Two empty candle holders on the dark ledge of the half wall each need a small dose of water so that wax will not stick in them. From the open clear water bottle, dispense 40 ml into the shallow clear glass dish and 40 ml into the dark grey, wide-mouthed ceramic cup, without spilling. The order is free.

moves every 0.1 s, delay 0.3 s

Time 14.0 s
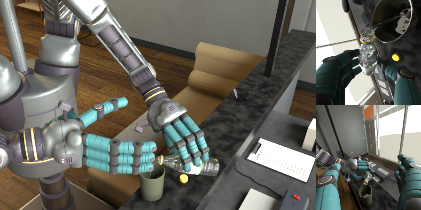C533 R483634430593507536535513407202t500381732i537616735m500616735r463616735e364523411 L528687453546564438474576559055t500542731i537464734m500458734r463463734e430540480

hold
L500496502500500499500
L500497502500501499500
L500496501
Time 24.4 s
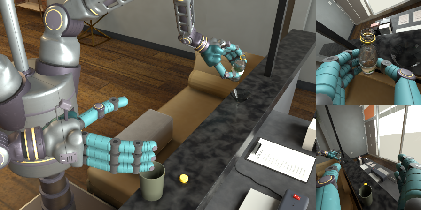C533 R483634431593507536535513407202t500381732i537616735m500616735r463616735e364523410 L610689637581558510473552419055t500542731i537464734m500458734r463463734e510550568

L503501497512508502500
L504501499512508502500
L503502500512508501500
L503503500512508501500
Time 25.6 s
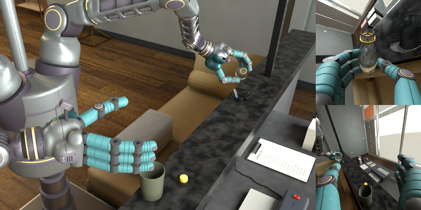C533 R483634431593507536535513407202t500381732i537616735m500616735r463616735e364523411 L616696636580559510447578468055t500542731i537464734m500458734r463463734e516571551

L506503499513508501500
L506504499513509501500
L506501500511508501500
L505499499509506501500
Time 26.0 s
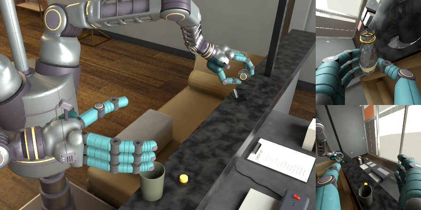C533 R483634431593507536535513407202t500381732i537616735m500616735r463616735e364523411 L620699636580559510442581490055t500542731i537464734m500458734r463463734e517580545

L503497499507504500500
L501496498505503500500
L500496499504502500500
L500496499503501499500
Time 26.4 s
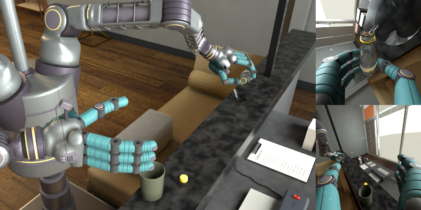C533 R483634431593507536535513407202t500381732i537616735m500616735r463616735e364523411 L622701636580559510440580507055t500542731i537464734m500458734r463463734e517587543

L500497499502501499500
hold
L499496500501501500500
hold
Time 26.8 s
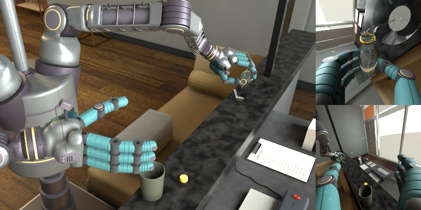C533 R483634431593507536535513407202t500381732i537616735m500616735r463616735e364523410 L623701635581558511441580512055t500542731i537464734m500458734r463463734e517589541

hold
hold
L498497499501500499500
hold
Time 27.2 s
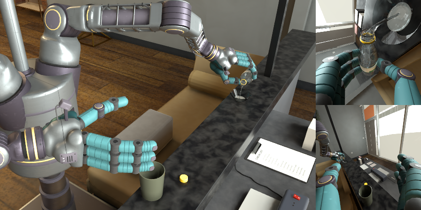C533 R483634431593507536535513407202t500381732i537616735m500616735r463616735e364523410 L623701635580559510441579513055t500542731i537464734m500458734r463463734e517589541

hold
L499496500
L499496500501501500500
hold
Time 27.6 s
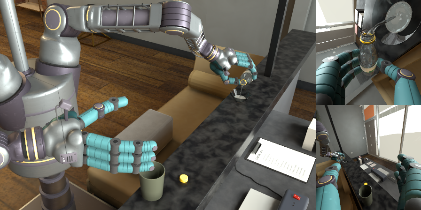C533 R483634431593507536535513407202t500381732i537616735m500616735r463616735e364523410 L623701635581558511441580514055t500542731i537464734m500458734r463463734e517590540

hold
hold
hold
hold
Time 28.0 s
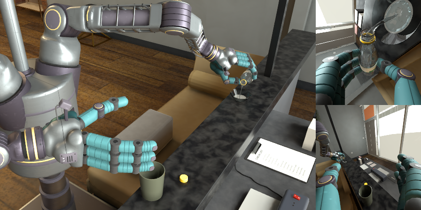C533 R483634431593507536535513407202t500381732i537616735m500616735r463616735e364523410 L624701635581558510441579515055t500542731i537464734m500458734r463463734e517590541

L498497499501500500500
hold
L499496499
hold
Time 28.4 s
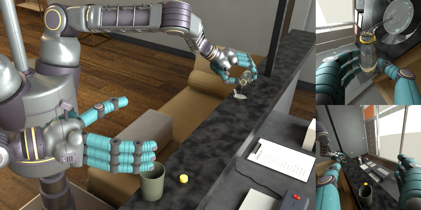C533 R483634431593507536535513407202t500381732i537616735m500616735r463616735e364523410 L624701635581558510441579515055t500542731i537464734m500458734r463463734e517590541

L496496501497498499500
L493496501493495499500
L490495502490493498500
L489494501488492498500
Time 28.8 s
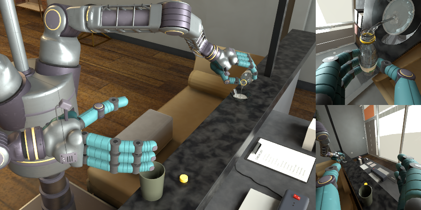C533 R483634431593507536535513407202t500381732i537616735m500616735r463616735e364523410 L624701635581558511441579514055t500542731i537464734m500458734r463463734e517589541

L488492500487491498500
L489490499487491498500
L491489500488492498500
L491490501488492499500
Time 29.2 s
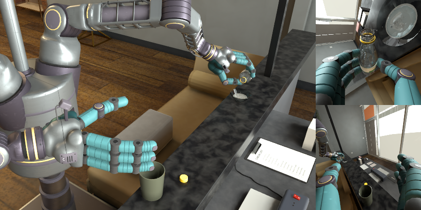C533 R483634431593507536535513407202t500381732i537616735m500616735r463616735e364523410 L620700636581558511442582493055t500542731i537464734m500458734r463463734e517582544

L491490502488492499500
L491490501488492499500
L490491501488492499500
L491490500488492498500
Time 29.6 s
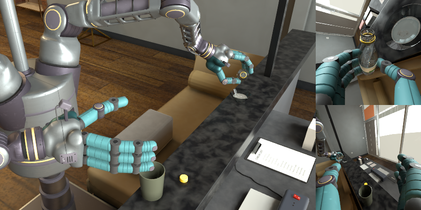C533 R483634431593507536535513407202t500381732i537616735m500616735r463616735e364523410 L617697636581558511447580472055t500542731i537464734m500458734r463463734e516573549

L492489500489492498500
L492490499489492498500
L491491498489492498500
L491491498489493499500
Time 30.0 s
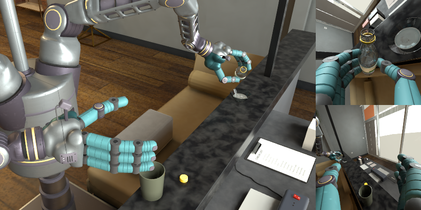C533 R483634431593507536535513407202t500381732i537616735m500616735r463616735e364523410 L614694636581558511452575454055t500542731i537464734m500458734r463463734e515567553

L492491497489493499500
L492491498489492498500
L492492496488493498500
L493493496489493499500
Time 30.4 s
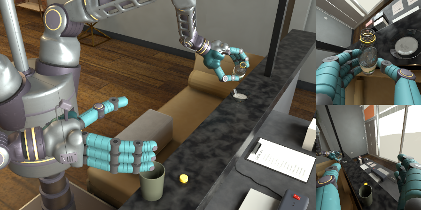C533 R483634431593507536535513407202t500381732i537616735m500616735r463616735e364523410 L611691636581558511461566435055t500542731i537464734m500458734r463463734e512557559

L494493496491494499500
L494495496493496499500
L495495498496497499500e498494507
L497496498497499500500e498495505
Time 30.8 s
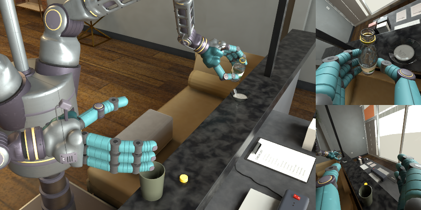C533 R483634431593507536535513407202t500381732i537616735m500616735r463616735e364523410 L609690634580558511470556423055t500542731i537464734m500458734r463463734e511552562

Le499499502
L498496500500500500500
hold
L498496500
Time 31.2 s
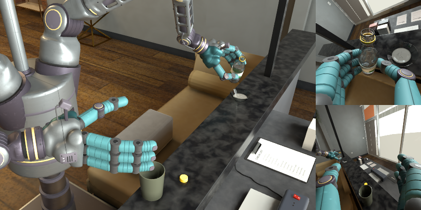C533 R483634431593507536535513407202t500381732i537616735m500616735r463616735e364523410 L608690633580559510473551418055t500542731i537464734m500458734r463463734e509549565

hold
hold
hold
L498495498
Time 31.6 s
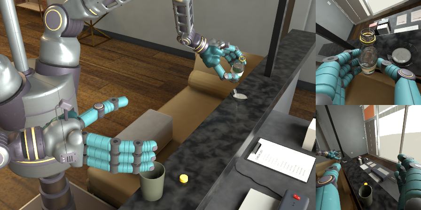C533 R483634431593507536535513407202t500381732i537616735m500616735r463616735e364523411 L608689634580559510473551418055t500542731i537464734m500458734r463463734e509549565

L497492495499500499500
L495487491
L494484488499501500500
L493479483498502500500
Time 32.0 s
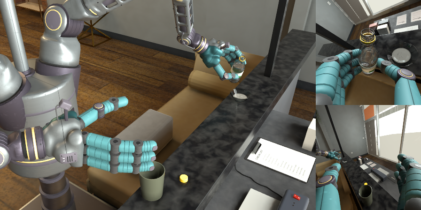C533 R483634431593507536535513407202t500381732i537616735m500616735r463616735e364523411 L608689633581558510473551418055t500542731i537464734m500458734r463463734e509548565

L493476479497502499500
L490478470496503499500
L489481463495504499500e485477499
L487486455494505499500e485479499
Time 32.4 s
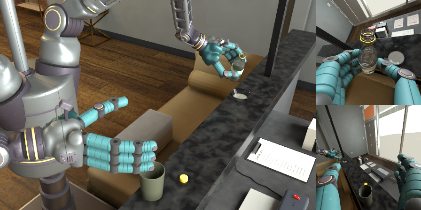C533 R483634431593507536535513407202t500381732i537616735m500616735r463616735e364523411 L606683628581558508472549417055t500542731i537464734m500458734r463463734e506543564

L485490451493506499500
L484494448493506500500
L484496449493506500500
L485498448493506500500
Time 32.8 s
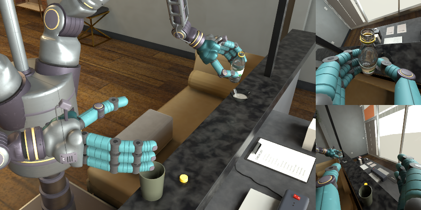C533 R483634431593507536535513407202t500381732i537616735m500616735r463616735e364523410 L601676611582558499468544416055t500542731i537464734m500458734r463463734e499533563

L485500449492506501500
L485500448492506501500
L484501449493506501500
L484502448493507501500
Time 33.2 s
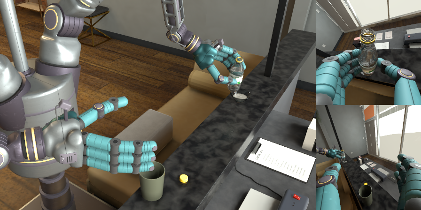C533 R483634431593507536535513407202t500381732i537616735m500616735r463616735e364523410 L594676587581557486461534414055t500542731i537464734m500458734r463463734e493527559

L485502449493507501500
L486502449492506502500e499499497
L485502449492506502500e499499496
L485502450493506502500e499501494
